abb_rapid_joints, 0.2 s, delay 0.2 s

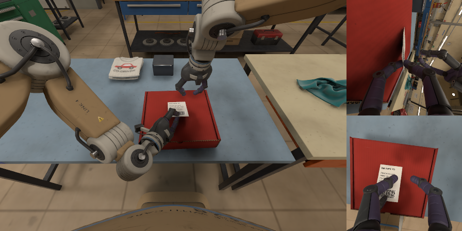R joints 129 -3 -126 84 -51 24 -97, 482 -64 141, 26 6 -96, 13 -99 -3, 28, tips 0 -23 146, 0 22 147. L joints 102 -3 -139 128 19 -90 -52, 399 -14 103, 84 -43 -33, 37 1 93, 0, tips 0 5 145, 0 -8 146. Torso joints 423. Base. Head 0 52. Camera 104 -1 484, 61 0 -79, 0 -100 0
T_ROB_R: MoveAbsJ [128.9,-3.2,-126.0,84.5,-51.0,24.4,-96.6], vmax, fine, tool0;
T_ROB_R: g_MoveTo 27.6;
T_ROB_R: Set_thumb [0.0,-22.7,146.4];
T_ROB_R: Set_index [0.0,21.5,146.8];
T_ROB_L: MoveAbsJ [101.7,-2.8,-139.2,127.6,19.3,-90.2,-51.8], vmax, fine, tool0;
T_ROB_L: g_MoveTo 0.0;
T_ROB_L: Set_thumb [0.0,4.7,145.5];
T_ROB_L: Set_index [0.0,-7.5,145.8];
Set_torso [422.6];
Set_base [0.0,0.0,0.0];
Set_head [-0.1,52.0];

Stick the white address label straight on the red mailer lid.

T_ROB_R: MoveAbsJ [127.2,-8.8,-126.2,80.1,-51.3,23.6,-95.8], vmax, fine, tool0;
T_ROB_R: g_MoveTo 28.3;
T_ROB_R: Set_index [0.0,21.9,146.9];
T_ROB_L: MoveAbsJ [89.7,9.7,-125.3,127.9,15.5,-84.6,-65.8], vmax, fine, tool0;
T_ROB_L: Set_thumb [0.0,-3.1,141.5];
T_ROB_L: Set_index [0.0,5.4,139.8];
Set_base [-0.1,0.0,0.0];
